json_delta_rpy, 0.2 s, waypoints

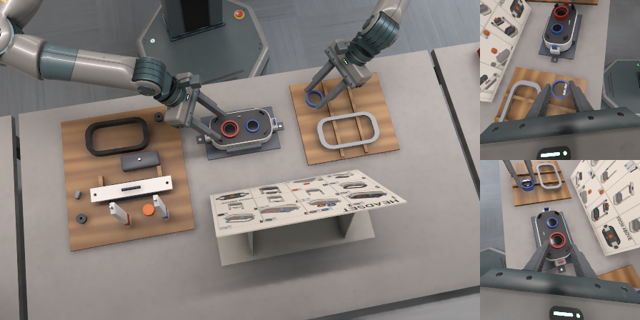R 618 -133 86, 32 50 -80, 85 -53 0, 55. L 618 157 54, 10 -54 -84, -99 -17 0, 47. Camera 1052 -258 1218, -27 12 -95, 35 94 2

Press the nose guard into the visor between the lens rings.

{"right": {"position": {"x": -1.0, "y": -69.1, "z": 14.1}, "rotation": {"roll": 0.0, "pitch": 0.0, "yaw": -13.4}, "grip": 0.42}, "left": {"position": {"x": 5.9, "y": -63.2, "z": 30.8}, "rotation": {"roll": 0.0, "pitch": 0.0, "yaw": -3.3}, "grip": 0.29}}
